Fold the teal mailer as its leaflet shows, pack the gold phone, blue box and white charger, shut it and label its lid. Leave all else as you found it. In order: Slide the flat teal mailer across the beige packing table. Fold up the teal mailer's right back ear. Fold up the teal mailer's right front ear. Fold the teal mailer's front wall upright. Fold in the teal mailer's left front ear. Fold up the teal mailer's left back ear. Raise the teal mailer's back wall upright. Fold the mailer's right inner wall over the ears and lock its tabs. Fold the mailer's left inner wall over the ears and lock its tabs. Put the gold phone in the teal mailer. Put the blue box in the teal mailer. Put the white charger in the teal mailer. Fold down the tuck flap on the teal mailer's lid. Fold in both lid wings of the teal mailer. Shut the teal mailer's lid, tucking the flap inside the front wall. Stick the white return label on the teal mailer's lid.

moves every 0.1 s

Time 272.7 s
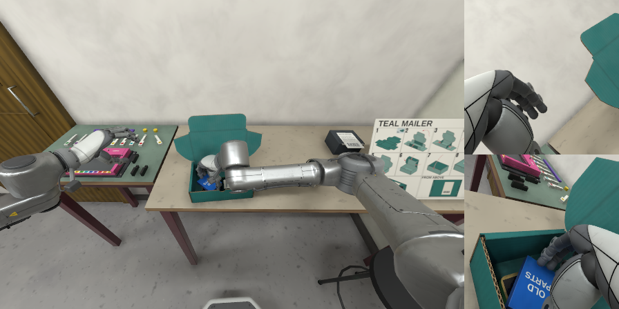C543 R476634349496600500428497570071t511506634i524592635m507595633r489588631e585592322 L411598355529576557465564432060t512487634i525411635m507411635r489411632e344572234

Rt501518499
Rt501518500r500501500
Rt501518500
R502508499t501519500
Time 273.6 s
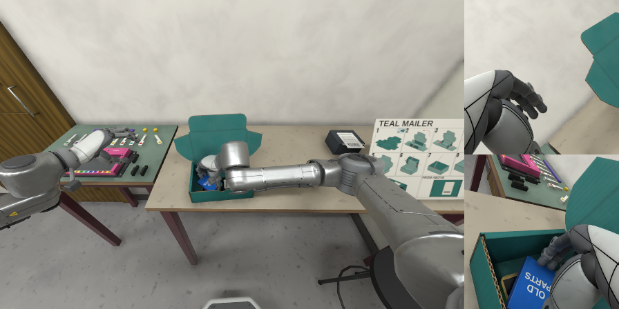C543 R477635349496600500428497570074t511503634i524592635m507595632r489587631e586592322 L411598355529576557465564432060t512487634i525411635m507411635r489411632e345572234

R502473499t500500501i500503500m500503501r500503500
R508457500t499496500i500507500m500506501r500506500
R520458499t499493499i500512500m500508501r500512500
R534472499t499494499m500507501r500514500e530475497
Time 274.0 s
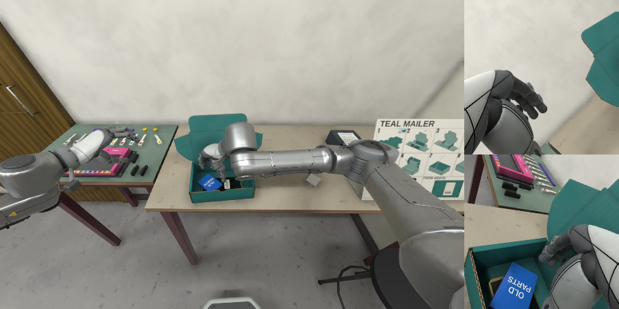C543 R483620348498600499428499570088t510499634i524602635m507603634r489597632e589583324 L411598354530577557465564432060t512487634i525411635m507411635r489411632e345571233

R548489501m500504501r500511500e542483487
R556500503500501500500t500499500e549491478
R557503503
R556503502
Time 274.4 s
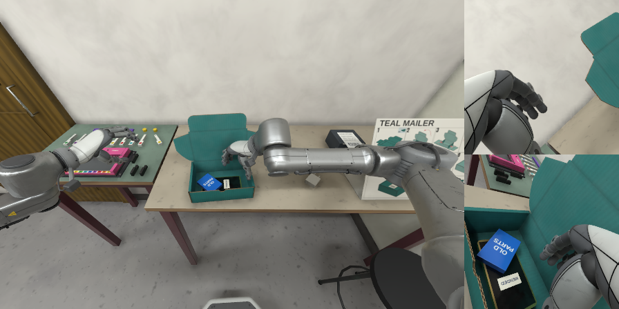C543 R505619350497600499429499570092t510496634i524605635m507605635r489605632e609577315 L411598354530577557465564432060t512487634i525411635m507411635r489411632e344571233

R556502502499501499500
R556502502
R556502503500501500500
R556503503500501500500
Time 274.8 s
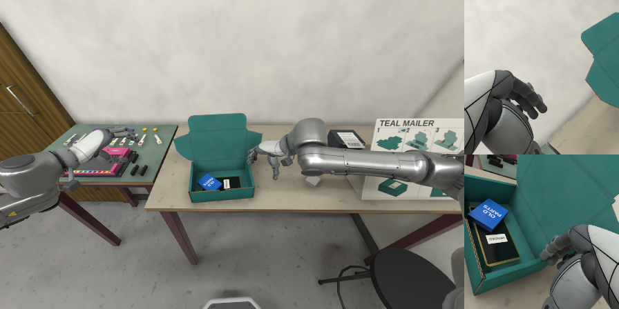C543 R530620351498600499430499571092t510497634i524605635m507605635r489605632e628571300 L411598354530576557465564432060t512487634i525411635m507411635r489411632e344571233

R556503502e532477464
R556503502500501500500e528472465
R556502502e525473464
R556502502499501499500
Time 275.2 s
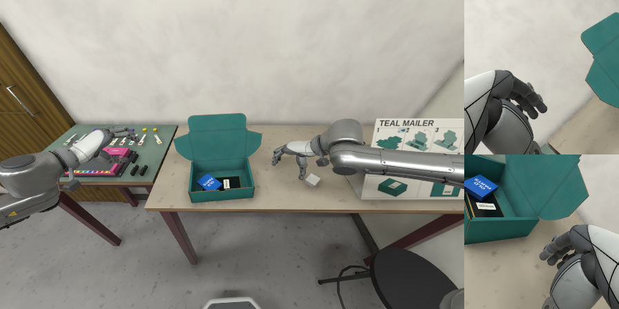C543 R554622353498600499431499572092t510497634i524605635m507605635r489605632e641560284 L411598354530576557465564432060t512487634i525411635m507411635r489411632e344572233

R556502502
R556503502500501500500
R555503502500502500500
R543502501
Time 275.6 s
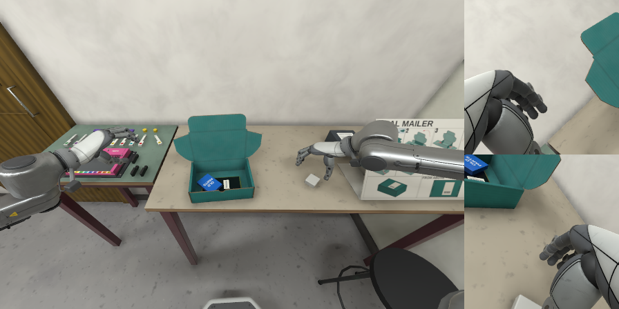C543 R577624354498600498432500573092t510497634i524605635m507605635r489605632e647550271 L410599354529577557465564432060t512487634i525411635m507411635r489411632e344572233

R520500500
hold
hold
hold
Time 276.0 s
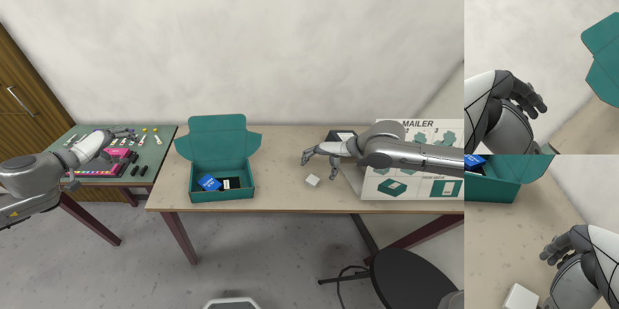C543 R580624354498600498432500573092t510497634i524605635m507605635r489605632e648548269 L410599354529577557465564432060t512487634i525411635m507411635r489411632e344572233

R500521498500498500500t501504500i501495500m499496500r500497500
R499541497500497500500t501508500i501492500m499492500r500494500
R499541497t502510500i500489500m500489500r500491500
R500527498501499500500t502510500i500490500m500489500r500490500
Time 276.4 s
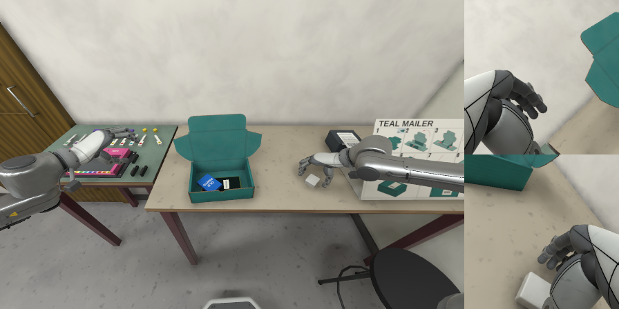C543 R580638354498600498430500571073t511506634i525595635m506595635r489598632e647555271 L410599354529577557465564432060t512487634i525411635m507411635r489411632e344572233

R500513498t502510500i500490500m500489500r500490500
Rt501505500i500494500m500495500r500490500
Rt501504500i500495500m500496500r500495500
Rt501504500m500497500r500496500
Rt500501500i500499500m500500501
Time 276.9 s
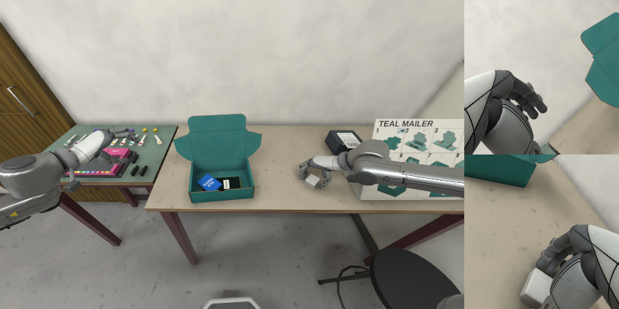C543 R580640354498600498430500571055t513515634i525585635m506586635r489586632e648558271 L410599354529577557465564432060t512487634i525411635m507411635r489411632e344572233

Rt500506500i500496500m500499500r500494500
Rt500502500i500498500m500498500r500498500
Rt501504500i500495500m500495500r500496500
Rt501504500i500496500r500494500
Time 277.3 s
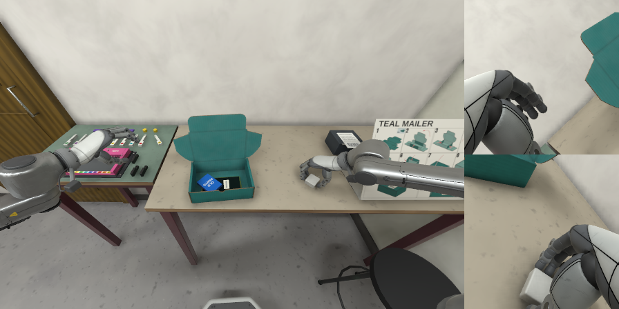C543 R580640354498600498430500571047t513518634i525581635m506583635r489582632e648558271 L410599354529577557465564432060t512487634i525411635m507411635r489411632e344572233

Ri500496500m500495500
Rt501503500i500496500m500495500r500494500
Rt500503500i500496500m500495500r500494500
Rt500499500i500496500m500495500r500499500
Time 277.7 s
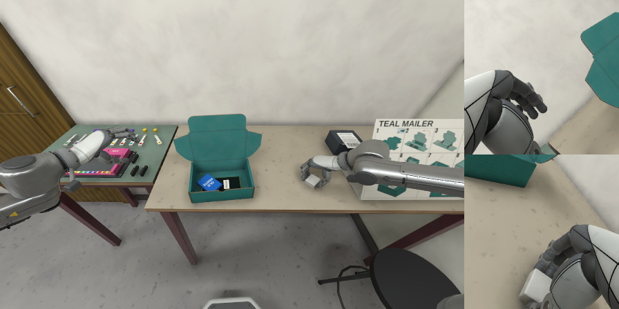C543 R580640354498600498430500571040t514521634i525577635m506577635r489575632e648558271 L410599354529577557465564432060t512487634i525411635m507411635r489411632e344572233

R500500499i500501500m500495500
Rm500495500
Rt501507500i500497500m500499500r500498499
Rt501516498i499491499m500498499r500497499
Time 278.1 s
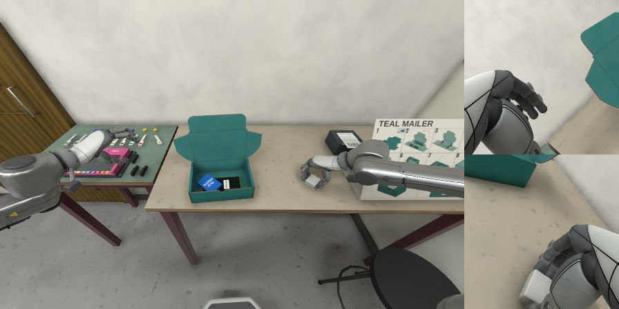C543 R580640354498600498430500571039t514520634i525576635m506575636r489575631e648558271 L410599354529577557465564432060t512487634i525411635m507411635r489411632e344572233

Rt502524495i499487497m500495498r500496499
Rt502523495
R501496499t502524494i499487496m500492497
R502489499t502524495i499487497
R500477500t502524494m500492498
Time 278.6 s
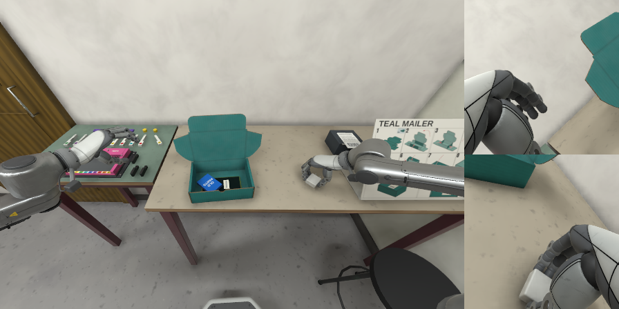C543 R580638353498600498430500571037t514522634i525575635m506575635r489574631e648556270 L410599354529577557465564432060t512487634i525411635m507411635r489411632e344572233

R494460499t502524494
R481457499500501500500t502524494
R461472498t502524495e494500516
R449487498500502500500t502524494
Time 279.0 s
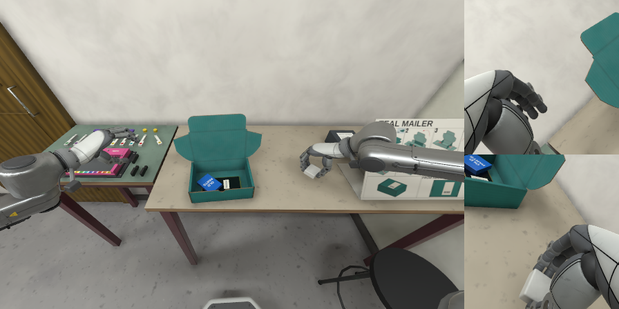C543 R571624354498600499430500572037t514522634i525575635m507575635r489575631e647551273 L410598354529577557465564432060t512487634i525411635m507411635r489411632e344572234

R447492499500502500500t502524494
R448492499500502500500t502524494
R448491498t502524494
R448491497500501501500t502524494
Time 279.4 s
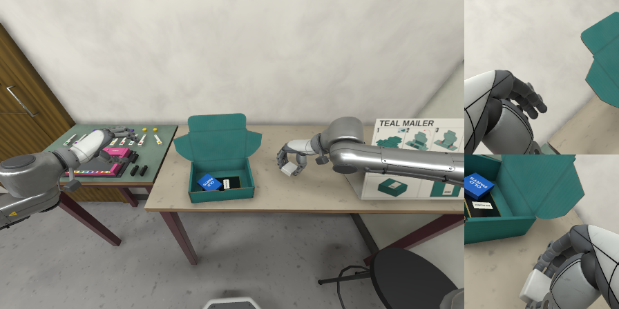C543 R548620353499600498432500574037t514522634i525575635m507575635r489575631e640561286 L410598354529577557465564432060t512487634i525411635m507411635r489411632e344571233

R449490498501502501500t502524494
R449491498t502524494e469516538
R449492497500501500500t502524494
R448494496500502500500t502524494
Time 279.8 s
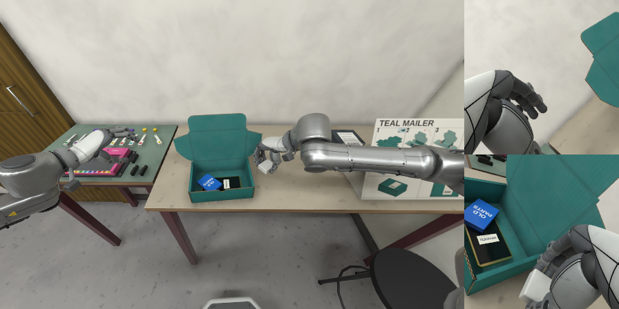C543 R526616352498600498434500575037t514522634i525575635m507575635r489575631e627568302 L411598354529577557465564432060t512487634i525411635m507411635r489411632e344571233

R448496496t502524494
R449499495501502501500t502524494
R450503493t502524494
R460503493500501501500t502524494
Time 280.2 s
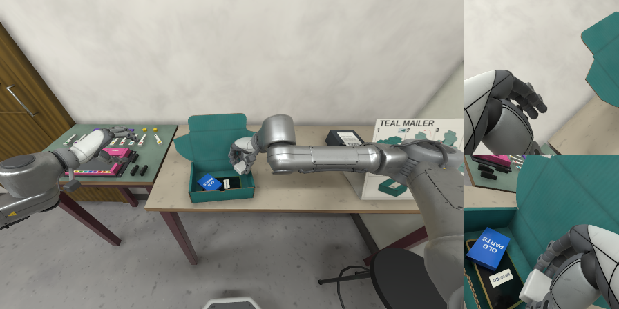C543 R503616351498600499437499577037t514522634i525575635m507575635r489575631e609576316 L411598354529577557465564432060t512487634i525411635m507411635r489411632e344571233

R480502496t502524494
Rt502524494
Rt502524494
Rt502524494
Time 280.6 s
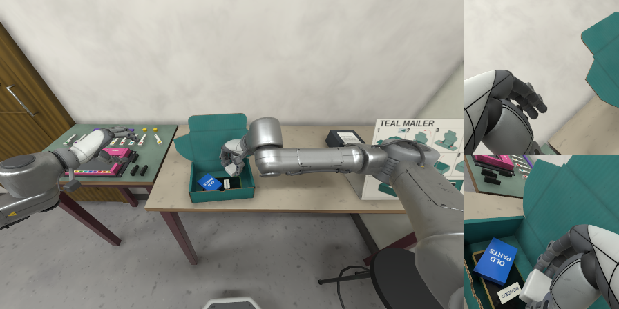C543 R498617350497600499437500578037t514522634i525575635m507575635r489575631e604578318 L411598354529577557465564432060t512487634i525411635m507411635r489411632e344571233

Rt502524494
R500501499t502524494
R501516499t502524494
R502533499t502524494e499518494
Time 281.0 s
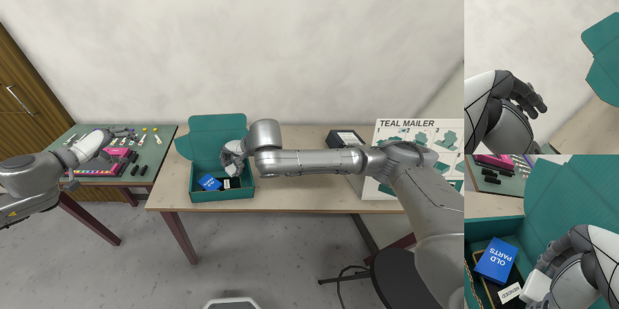C543 R498620350497600499437500578037t514522634i525575635m507575635r489575631e604580318 L411598354530577557465564432060t512487634i525411635m507411635r489411632e345571233

R502538499t502524494e499523492
R502534499t502524494e498523492
R501525498t502524494
R501515498t502524494
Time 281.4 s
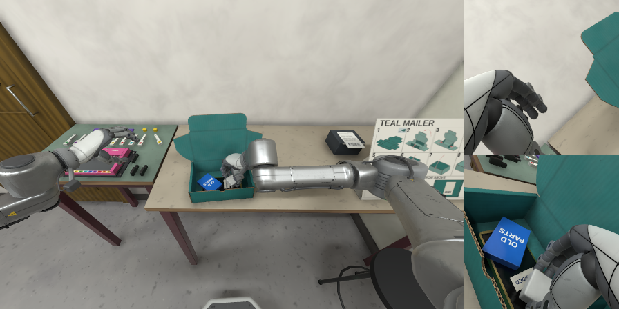C543 R498634350497600498437500577037t514522634i525575635m507575635r489575631e604589314 L411598354529577557465564432060t512487634i525411635m507411635r489411632e344571233

R501506499t502524494
Rt502524494
Rt502524494
Rt501524494
Rt501519496i499490498m500494498r500497500 L502500500t500501500i500498500m500499500r500499500
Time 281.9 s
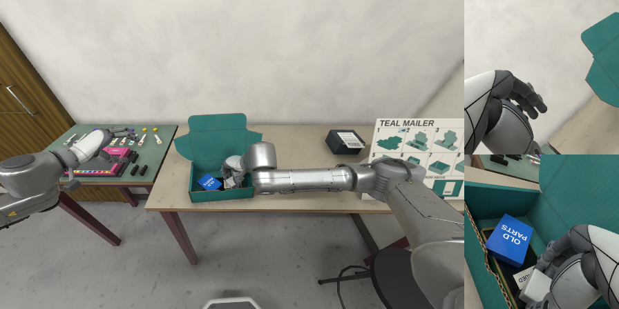C543 R498636350497600499437499577037t514522634i525575635m507575635r489575631e604590314 L411598354529577557465564432060t512487634i525411635m507411635r489411632e344571233

R501500499t500507499i499496499m500498499r500499500 L514504511500503497500t499505500i500495500m500495500r500495500
R501501499t500499500i500501500m500501500r500501500 L528508523499506494500t499508500i500492500m500492500r500492500
L537500524499508491500t498510500i500490500m500490500r500490500
R502498500i500501500m500501500r500501500 L540487517499510490500
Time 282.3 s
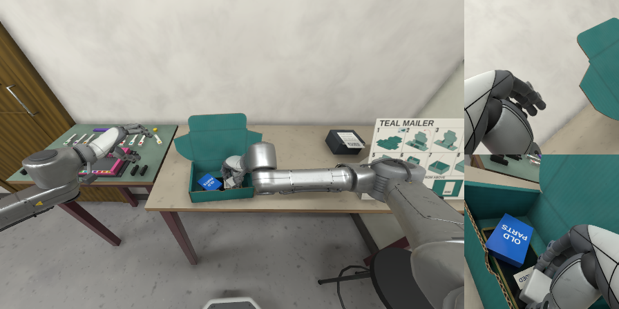C543 R498636350497600499437499578040t513520634i525576635m507576635r489575631e604590314 L421600362540574554465567434075t511495634i525403635m507403635r489403632e347578244

R502478499t500500499i500501500m500501500r500501500 L539476507499510489500
R502456498t500498500i500503500m500503500r500503500 L538470500499510489500
R507449498502499503500t499495500i500507500m500507500r500508500 L538466498500510489500
R516455500504498507500t499492500i500510500m500510500r500511500 L537467499499510489500
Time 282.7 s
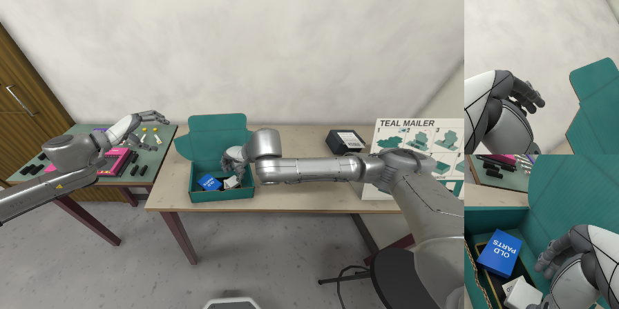C543 R500622350496600500437497577046t513518634i525580636m507580636r489580632e606582316 L438588364559567545467571438083t511498634i525400635m507400635r489399632e350578256

R526467502506497512500t499491500i500511500m500511500r500512500e540488476 L524479499
R533477503508497516500t499491500i500511500m500511500r500511500e547498463 L507494499
R534482502509497517500t498491500i500510500m500511500r500511500e547503456 L499500498
R534483502509496517500t498491500i500510500m500510500r500510500 L499501498501500500500
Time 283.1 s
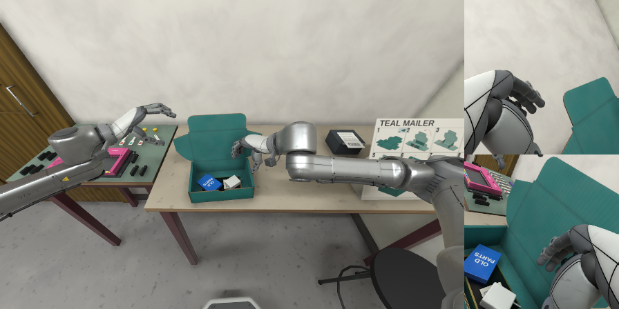C543 R511610351475596510436475573072t511506634i525594636m507594636r489595632e624579302 L443583363565564541467572439083t511499634i525399635m507400635r489399632e350578259

R535483503509496517500t499494500
R535484504509496518500t500498500 L500500500
R534483506509496518500
R531482508509496517500
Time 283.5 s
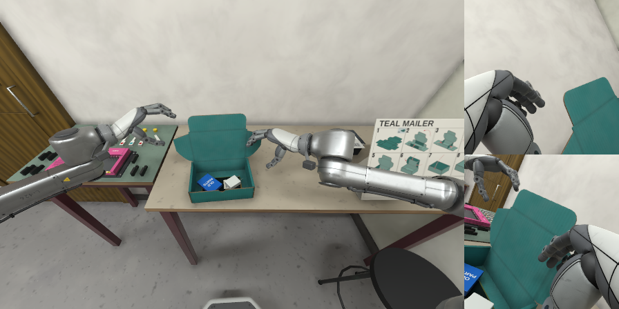C543 R524602354450585520441450564083t510501634i525601636m507600636r489601632e639579282 L443584364565564542467573440083t511499634i525399635m507400635r489399632e350579259

R524476518508497517500
R516470529508497517500
R505467537507497514500
R496469540505498510500
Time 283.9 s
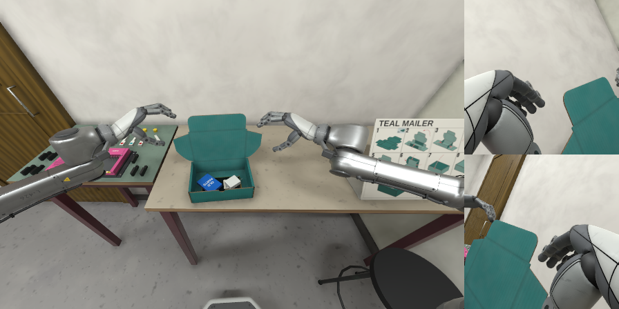C543 R530589366431568526452431554083t511501634i525601636m507600636r489601632e641575280 L443584364565564542467573440083t511499634i525399635m507400635r489399632e350579259

R494479527503500505500
hold
R500498499501500501500
hold
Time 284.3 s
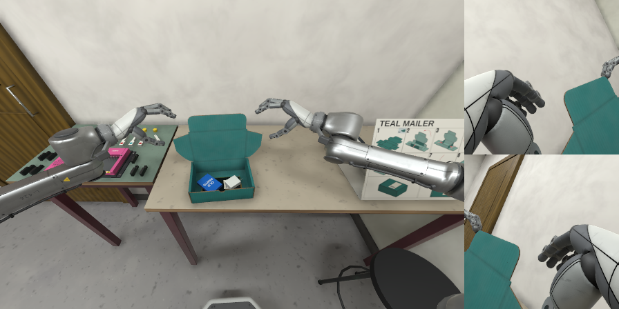C543 R529584373428564527455427552083t511501634i525601636m507600636r489601632e639573285 L443584363565564542467573440083t511499634i525399635m507400635r489399632e350579259

hold
hold
hold
hold
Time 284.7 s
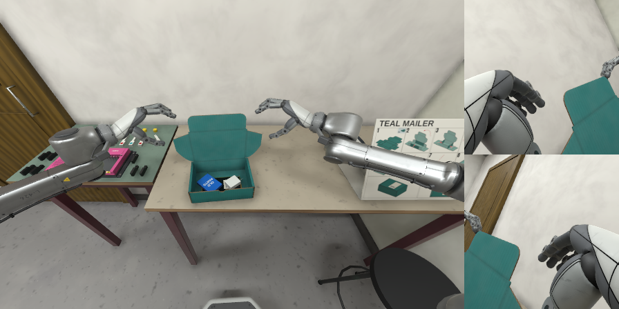C543 R528584373428564527455427552083t511501634i525601636m507600636r489601632e639573285 L443584364565564542467573440083t511499634i525399635m507400635r489399632e350579259

L499499498
hold
hold
hold
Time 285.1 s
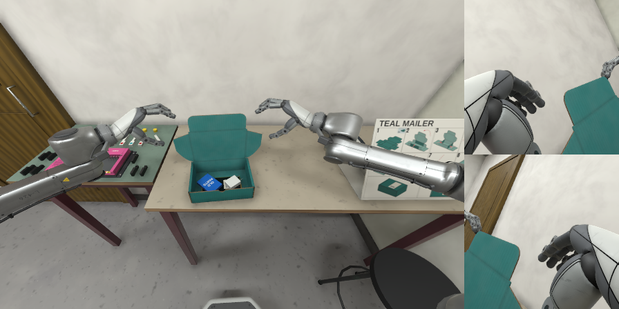C543 R528584373428564527455427552083t511501634i525601636m507600636r489601632e639573285 L443584364565564542467573440083t511499634i525399635m507400635r489399632e350579259

R483502497 L518501501
R466504496 L535504503
R459506497500501500500 L541505505
R461505496500500500500 L538505505
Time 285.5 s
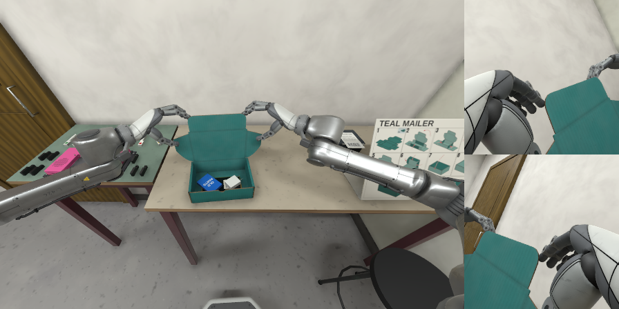C543 R515586372428564527455427552083t511501634i525601636m507600636r489601632e631586290 L457586365565564542467573440083t511499634i525399635m507400635r489399632e354582267

R475502494502492500500 L523502500502507501500
R491499494504485500500 L508499495504515501500
R500498495505482500500 L501498494504518501500
R503498496505482500500 L500498496504518501500e505496512
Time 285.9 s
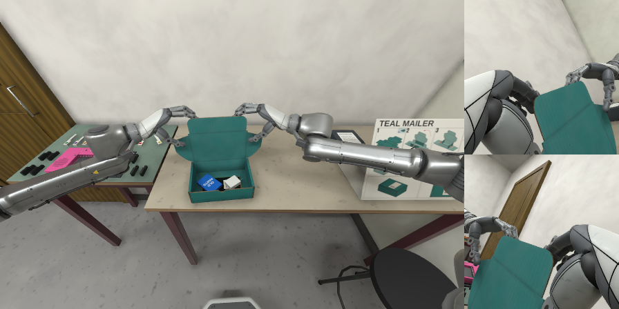C543 R509587370424563515446425537083t511501634i525601636m507600636r489601632e630571299 L461586364571563531455575451083t511499634i525399635m507400635r489399632e357582273

R505497498504483500500 L500499497504518501500e507497515
R504498497504482499500 L501500496504518501500
R502498496504481499500 L502498496504518501500
R501498495504481499500 L503498496504518501500
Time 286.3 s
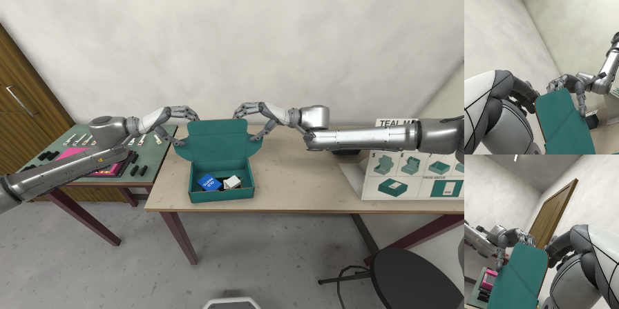C543 R510586368422563499438423516083t510501634i525601636m507600636r489601632e624551306 L462586362577563515443577470083t511499634i525399635m507400635r489399632e359580278

R500499495504482499500 L503499495504518502500
R500499495504482498500 L503499495505518503500
R499499494506482497500 L503499495506518505500
R498500494508483495500 L505500494506517507500
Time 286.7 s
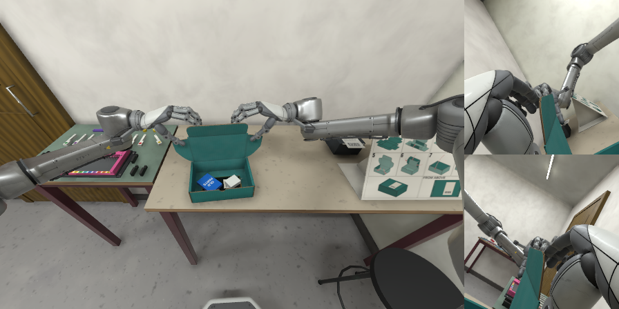C543 R509587365427566484434425494084t510500634i524600636m507600636r489601632e616546313 L463586360575566499434575492084t510500634i524400635m507400635r489399632e364576287

R498500493510485492500 L505500494508514509500
R497500492511487490500t500503500 L506501493510512511500i502499500
R496501491513490489500 L507501493511509513500
R496502491514492489500 L507502493511507514500t500497500
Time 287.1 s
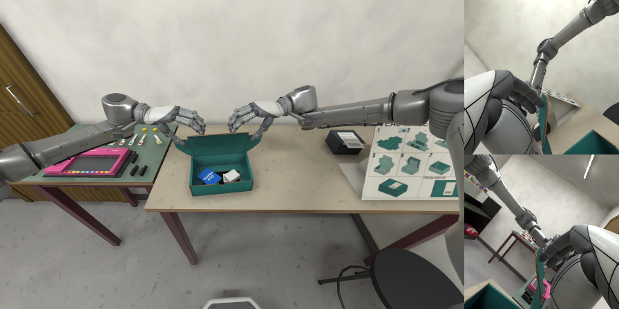C543 R509588362440578485427438471085t510500633i524601635m507600636r489601632e610540317 L465588357563578498423562513086t510501633i525399635m507400635r489399632e367569293

R497503492515494489500t501504501 L507503493512506515500
R497504492515496489500 L506504493513504515500t501496500
R497504493516498489500t501504501 L506504494513502515500t501496501
R497503493516498489500i501499499 L505504494513502514500
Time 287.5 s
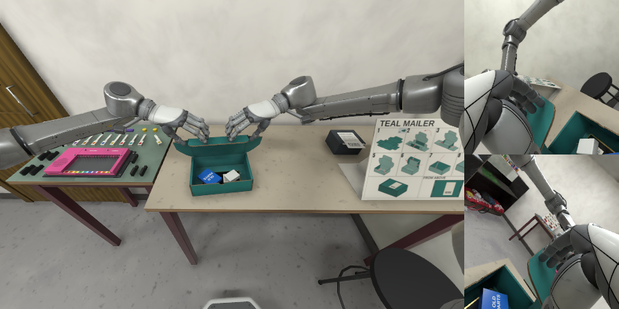C543 R507591360453588502420459456081t511503634i525601636m507600636r489601632e609532316 L466591356545589511412541526082t511498634i525399635m507400635r489399632e368560295

R498504494516498489500 L505504494514502514500
R498506494516498489500i501499500 L504506495513502514500
R498507495516498489500t500500499 L505507495514502514500
R498507495516499489500t500499500 L504507495514501513500t500501500i501501501
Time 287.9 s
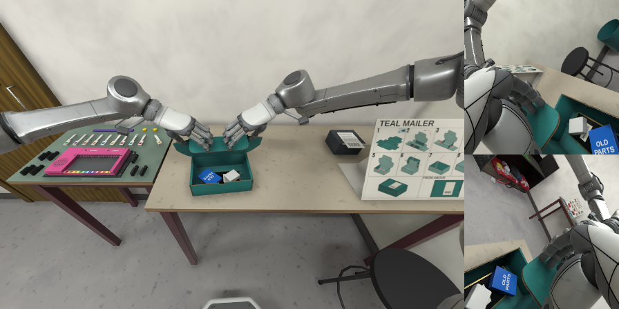C543 R507594359468592522417483447080t511504634i525601635m507601635r489601632e607524315 L467594355526592529407516534081t511496634i525399635m507400635r489399632e368552296

R501501496513499489500t500498499 L500501496511501513500
R504495497510500489500t500497500 L496494497507500513500t500502499
R505492498509501488500i500501500 L496492497506499513500t500502500i500501500
R506493498508500488500 L496493497506500513500t500503500
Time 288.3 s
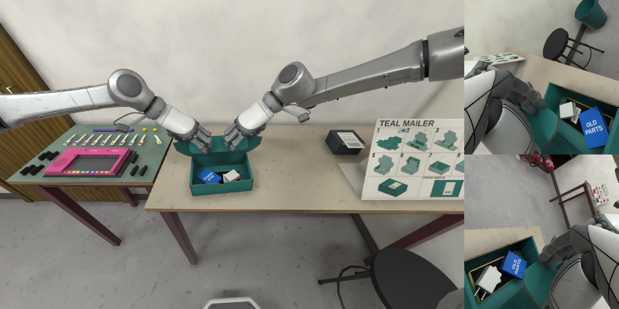C543 R509592359483591537415506447084t511501634i525601635m507602635r489601632e603512312 L465592354509591540406494534083t511498634i526399636m506399635r489399632e369541296

R508495502504493493500i499500500m500498500 L492495501503507508500t500501500i499501500
R511498507499485498500 L487497505499515502500
R513500511498482499500 L486500508497519500500i499502500
R513501511498482499500e492511510 L487501508497518500500
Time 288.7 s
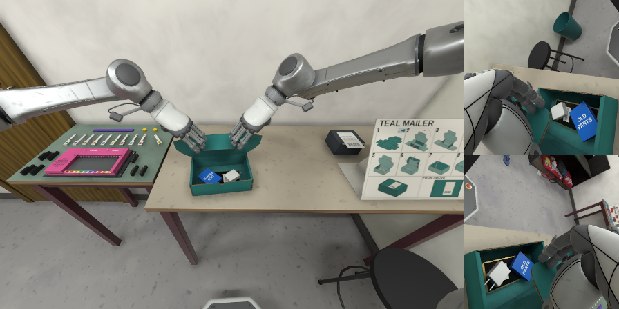C543 R514591362479592534429510430084t511501634i525601635m506602635r489601632e602512313 L460591356513592537416491553083t511498634i525400636m506399635r489399632e371541298

R510503507494487502500m500498500 L490502505494512497500i500501499
R505505503490493505500 L494505502491506493500
R504507502488496506500 L496507502490504492500
R504507504488496506500 L496507503490505492500i500499500
